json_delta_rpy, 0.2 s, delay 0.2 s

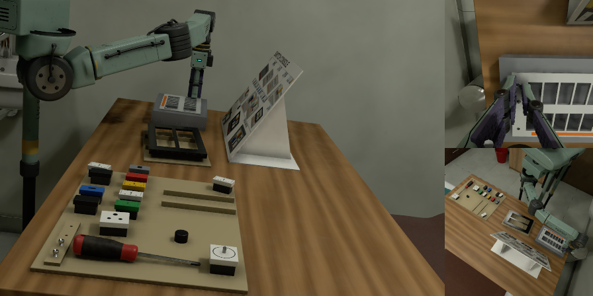R 409 636 68, 0 0 -100, 30 -95 0, 7. Base. Camera 939 -1144 454, -21 93 -29, 95 26 14

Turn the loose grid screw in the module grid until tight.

{"arm": {"position": {"x": 0.9, "y": 2.1, "z": 0.0}, "rotation": {"roll": -0.2, "pitch": 0.1, "yaw": -23.1}, "grip": 0.00}}
